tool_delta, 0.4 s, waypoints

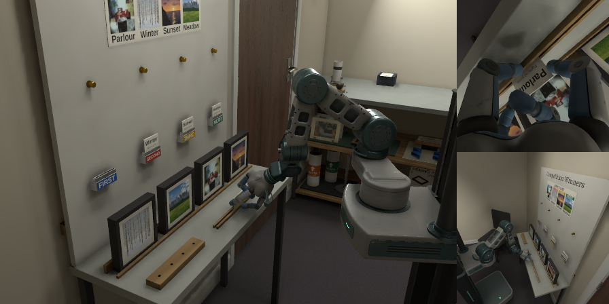R 49 762 1400, -64 68 35, -60 -73 32, 0, tips 0 -37 158, 45 0 158, 0 -24 98, -46 0 158. Camera 809, 0 38 92, 100 -1 0

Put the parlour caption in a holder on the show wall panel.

R500503497500500500500t500500500i487500498m500500501r515500499
